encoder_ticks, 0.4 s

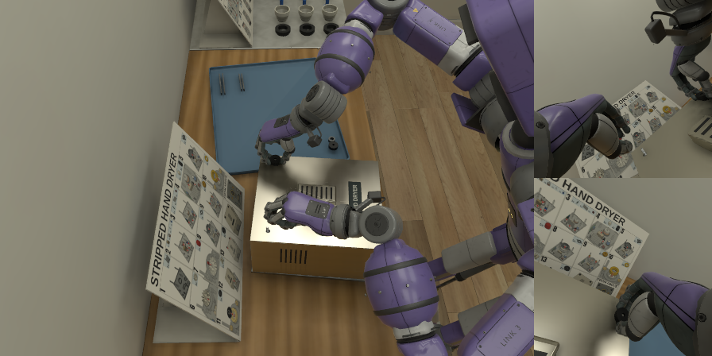R joints 144 43 -120 113 64 -70 94, 553 -166 166, -1 0 -100, 96 -29 -1, 18, tips 11 30 123, 23 63 125, 6 64 125, -10 41 60. L joints 80 41 -54 130 13 -69 55, 551 43 216, 54 -20 -82, -77 28 -57, 12, tips 15 -33 125, 23 -60 126, 6 -60 125, -10 -40 66. Torso joints 395. Base. Camera 570 589 1027, 0 -63 -78, -100 1 -1
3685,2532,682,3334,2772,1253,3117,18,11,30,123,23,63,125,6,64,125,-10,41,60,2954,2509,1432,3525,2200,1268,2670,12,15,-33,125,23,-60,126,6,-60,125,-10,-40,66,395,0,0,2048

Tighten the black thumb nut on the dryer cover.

3670,2427,697,3258,2860,1072,3385,1,20,64,108,22,47,119,5,46,117,-10,42,57,2956,2508,1433,3527,2201,1264,2670,12,15,-33,125,23,-60,126,6,-61,125,-10,-40,66,394,0,0,2048
